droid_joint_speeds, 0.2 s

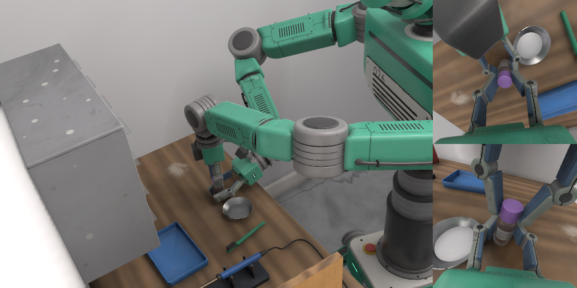R joints 80 28 64 114 -10 72 110, 563 -81 789, 92 25 -31, 26 -97 -1, 22. L joints 96 -9 74 57 104 79 -114, 554 -83 835, 0 0 -100, -4 100 0, 25. Torso joints 229. Camera 651 868 1695, -9 -78 -61, -97 22 -13

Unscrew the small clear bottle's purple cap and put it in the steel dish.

[0.00, 0.00, 0.00, 0.00, 0.00, 0.00, 0.00, 1.00, 0.05, -0.03, -0.09, -0.01, 0.11, -0.04, 2.04, 1.00, 0.000]
